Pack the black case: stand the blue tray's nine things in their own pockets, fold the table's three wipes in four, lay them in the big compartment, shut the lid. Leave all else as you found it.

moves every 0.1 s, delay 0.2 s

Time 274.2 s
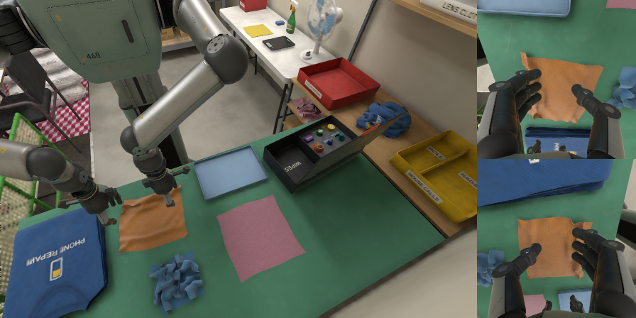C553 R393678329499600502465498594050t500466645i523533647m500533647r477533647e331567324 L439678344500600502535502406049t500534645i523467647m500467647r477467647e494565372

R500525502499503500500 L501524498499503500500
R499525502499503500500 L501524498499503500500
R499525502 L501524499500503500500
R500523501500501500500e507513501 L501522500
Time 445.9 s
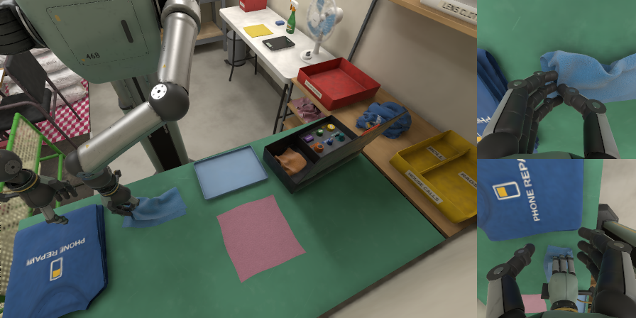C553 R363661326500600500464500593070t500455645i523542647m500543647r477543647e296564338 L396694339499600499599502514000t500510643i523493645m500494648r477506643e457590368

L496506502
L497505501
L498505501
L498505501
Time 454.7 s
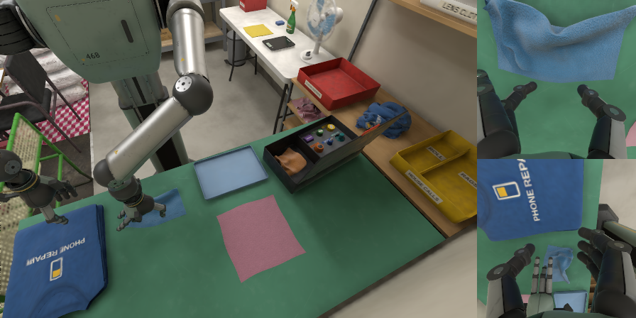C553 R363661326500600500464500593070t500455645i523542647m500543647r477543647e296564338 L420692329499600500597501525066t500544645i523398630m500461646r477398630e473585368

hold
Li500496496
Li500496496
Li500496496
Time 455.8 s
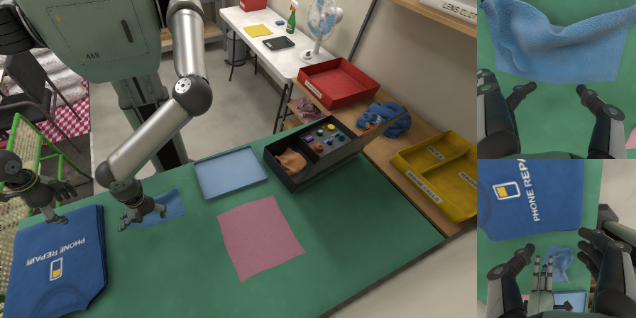C553 R363661326500600500464500593070t500455645i523542647m500543647r477543647e296564338 L420694329499600500597501525065t500542645i523402633m500459646r477399630e472586368

L501511502i500496496
L501508502
L501505501
L500502501
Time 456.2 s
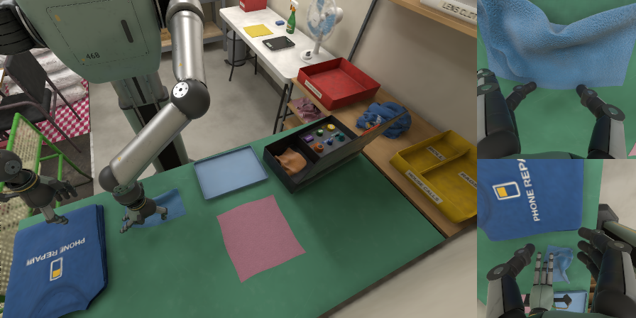C553 R363661326500600500464500593070t500455645i523542647m500543647r477543647e296564338 L420699329499600500597501524065t500542645i523402633m500459646r477399630e470589369

Li500496496
hold
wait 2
L501501501i500496496
hold
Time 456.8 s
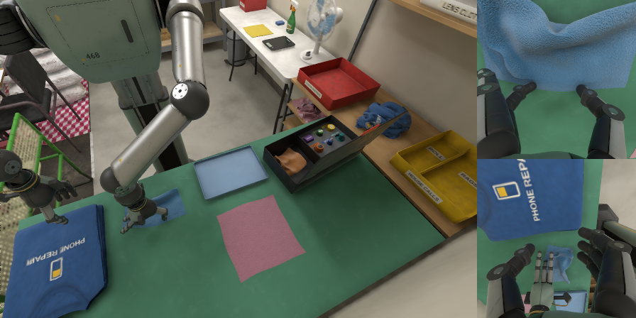C553 R363661326500600500464500593070t500455645i523542647m500543647r477543647e296564338 L420700329499600500597501524065t500542645i523402634m500459646r477399630e470590369

L500501502
L500501501
L501502501
L501502501i500496497
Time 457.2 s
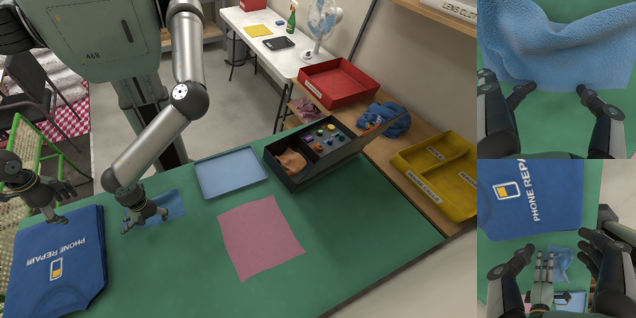C553 R363661326500600500464500593070t500455645i523542647m500543647r477543647e296564338 L420701329499600500597501524065t500542645i523403634m500459646r477399630e470590369

hold
hold
Lt500501500i500496496
hold
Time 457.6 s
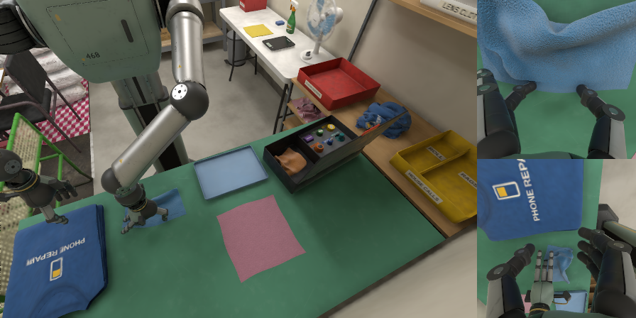C553 R363661326500600500464500593070t500455645i523542647m500543647r477543647e296564338 L420701329499600500597501524065t500542645i523401632m500460646r477399630e469591369

Li500496497m500499501
hold
Lt500497500i500497497m500503501
Lt500495500m500505500
L501501501
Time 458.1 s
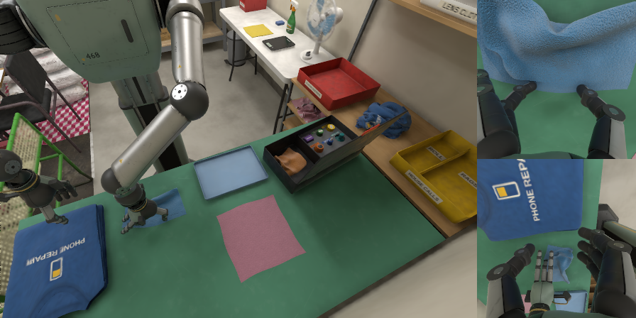C553 R363661326500600500464500593070t500455645i523542647m500543647r477543647e296564338 L420701329499600500597501524065t500543645i523398630m500460646r477399630e469591369

Lm500505500
Lt500495500
hold
Lt500495500m500501500
Lt500495500
hold
Lt500495500m500501500
Lm500501500
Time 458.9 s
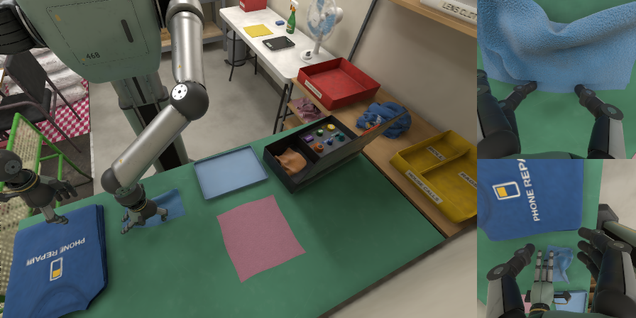C553 R363661326500600500464500593070t500455645i523542647m500543647r477543647e296564338 L420701329499600500597501524061t500539645i523398629m500460646r477399630e469591369

Lt500495499
Lm500501500
Lt500495499
Lt500495500
hold
Lt500495500
hold
Lt500495500
Lt500495500
Lt500495500
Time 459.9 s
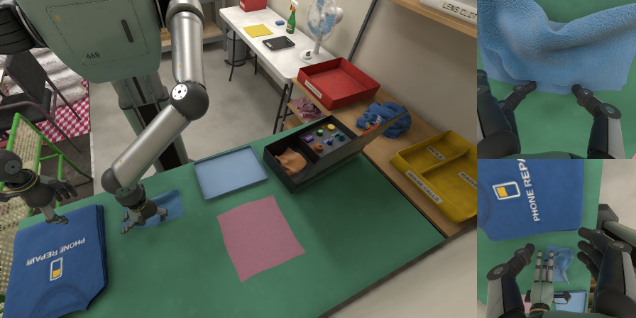C553 R363661326500600500464500593070t500455645i523542647m500543647r477543647e296564338 L420701329499600500597501524057t500534645i523398629m500459646r477399630e469591369

Lt500495500
Lt500494500m500500501
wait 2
Lt500494499
Lt500494499
hold
Lt500494500
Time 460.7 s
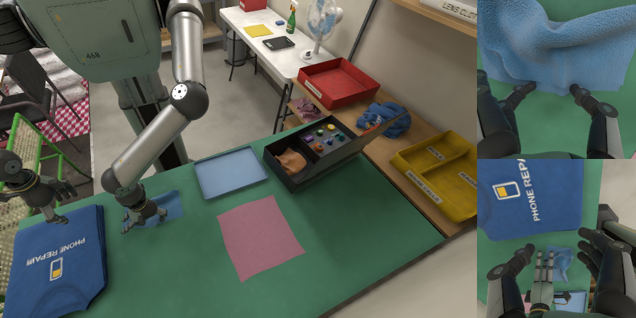C553 R363661326500600500464500593070t500455645i523542647m500543647r477543647e296564338 L420701329499600500597501524053t500530645i523398629m500459647r477399630e469591369

L501501501t500495500m500499500
Lt500495500
Lt500494500
hold
Lt500494500
L499501501t500493499
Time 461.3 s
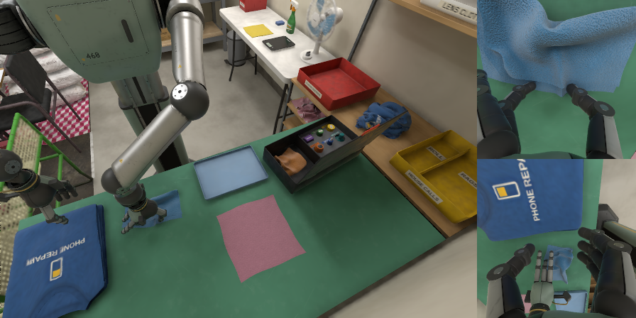C553 R363661326500600500464500593070t500455645i523542647m500543647r477543647e296564338 L420701329499600500597501524049t500525646i523398629m500458647r477399630e470591369

Lt500493499
L499501501t500492499
hold
Lt500493499
Lt500494499
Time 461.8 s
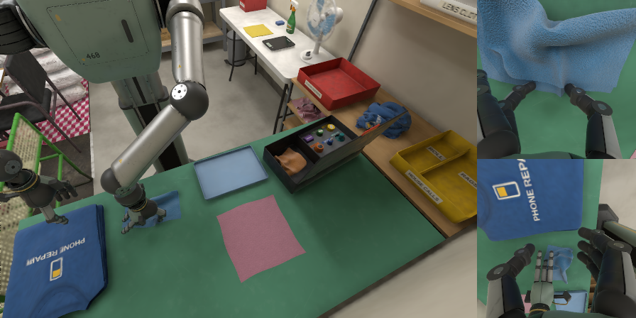C553 R363661326500600500464500593070t500455645i523542647m500543647r477543647e296564338 L420701329499600500597501524045t500521646i523398629m500459647r477399630e469591369

Lt500494500
L500501501t500495500
Lt500495500
Lt500494500
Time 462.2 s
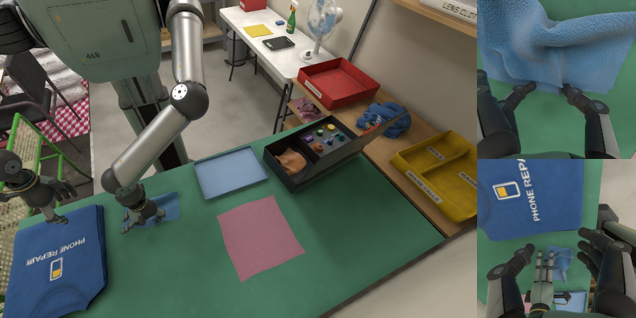C553 R363661326500600500464500593070t500455645i523542647m500543647r477543647e296564338 L420701329499600500597501524039t500515646i523398629m500459647r477399630e470591369

Lt500493499
Lt500493499
Lt500492499
Lt500493499
Lt500493499
L499501501t500493499
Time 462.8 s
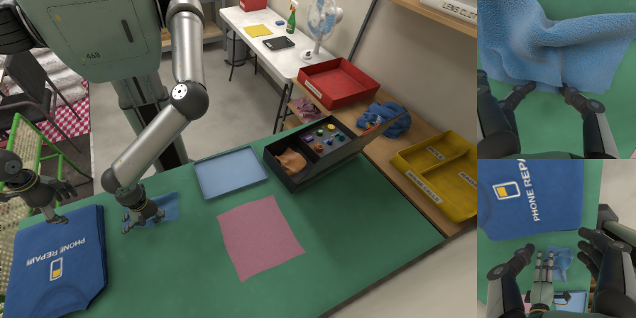C553 R363661326500600500464500593070t500455645i523542647m500543647r477543647e296564338 L420701329500600500597500524035t500511646i523398629m500458647r477399630e469590369

Lt500493499
Lt500493499
Lt500495498i500501501m500507500r500499499
Lt500492496i500505504m500514498r500502502
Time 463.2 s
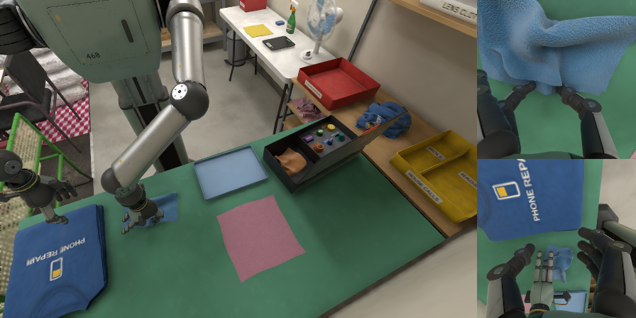C553 R363661326500600500464500593070t500455645i523542647m500543647r477543647e296564338 L420701329499600500597501524031t500507646i523398629m500459647r477399630e469591369

Lt500490494i500506505m500520497r500506505
Lt500490495i500506505r500508506
L501500502t500492497i500506505m500513498r500508506
L501500502i500507505m500508499r500506505
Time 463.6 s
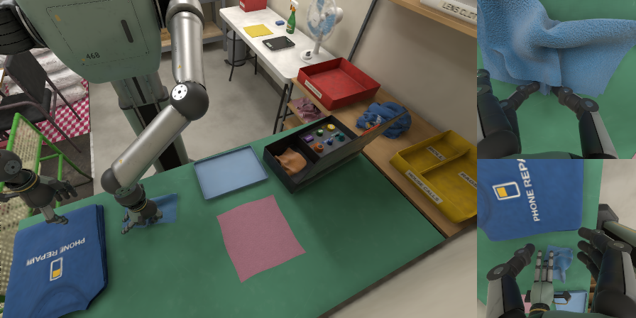C553 R363661326500600500464500593070t500455645i523542647m500543647r477543647e296564338 L420701329499600500597501524014t500500643i523401632m500469645r477401632e469591369

L500501501i500507505m500508498r500507504
L500502501i500507504
Li500507504m500509498r500502501
Li500507504r500497498
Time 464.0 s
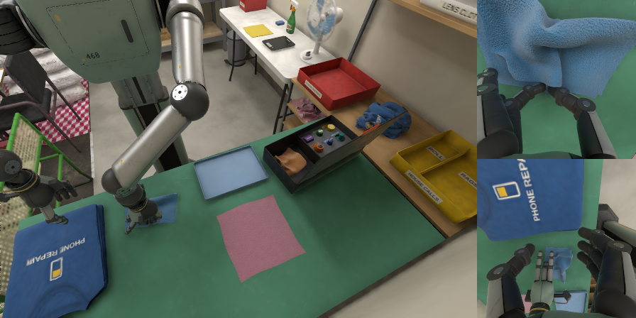C553 R363661326500600500464500593070t500455645i523542647m500543647r477543647e296564338 L420701329499600500597501524001t500495641i523409638m500476645r477409638e469591369

L501501501i500507504
Li500507504
hold
Lr500497498
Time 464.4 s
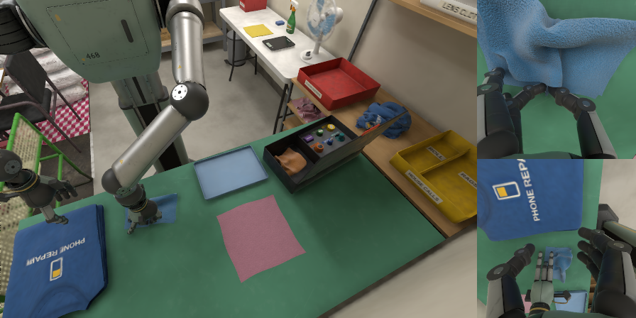C553 R363661326500600500464500593070t500455645i523542647m500543647r477543647e296564338 L420701329499600499597502524001t500495641i523416642m500477644r477415643e469591369

hold
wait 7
L501498501
L502497501
L502495501
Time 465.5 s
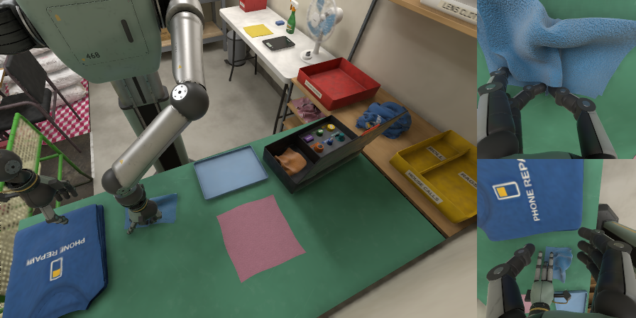C553 R363661326500600500464500593070t500455645i523542647m500543647r477543647e296564338 L420701329499600500597502524001t500496642i523421645m500477644r477414642e469591369

L502492502
L502490502
R500499502 L503491501
L503492501
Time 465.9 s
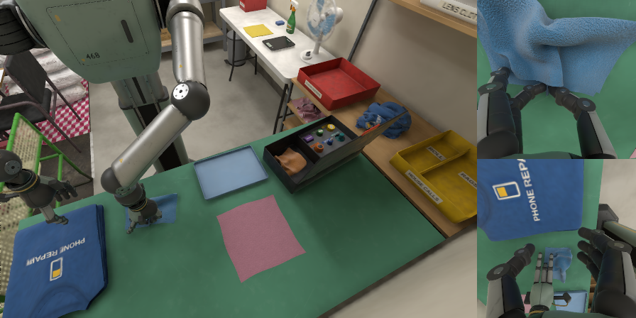C553 R363661326500600500464500593070t500455645i523542647m500543647r477543647e296564338 L420699329499600500597501524001t500496642i523421645m500477645r477414642e471590369

L503492501
L503491501
L503491501
L503491501
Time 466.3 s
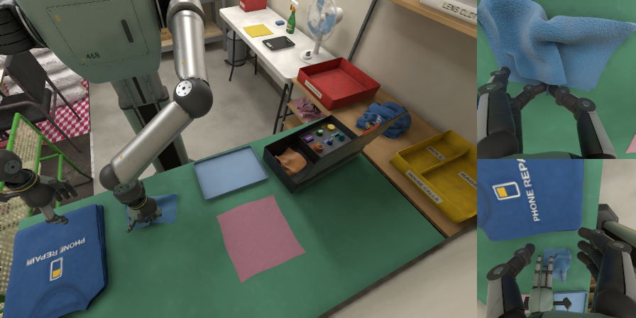C553 R363661326500600500464500593070t500455645i523542647m500543647r477543647e296564338 L421695329499600499597501524001t500496642i523421645m500477645r477414642e473587369

L503491501
L503492501
L503493501
L502495501
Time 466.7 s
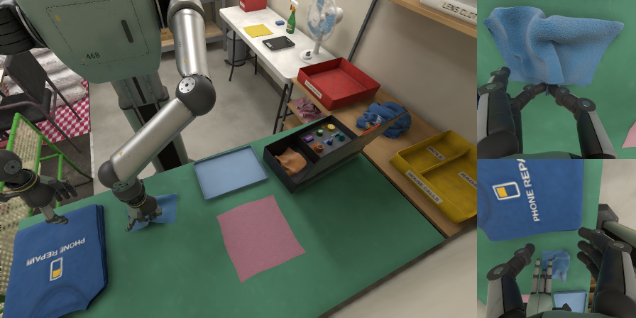C553 R363661326500600500464500593070t500455645i523542647m500543647r477543647e296564338 L422692329499600499597501524001t500496642i523421645m500477645r477414642e475585369

L501496501
L501498501
hold
hold
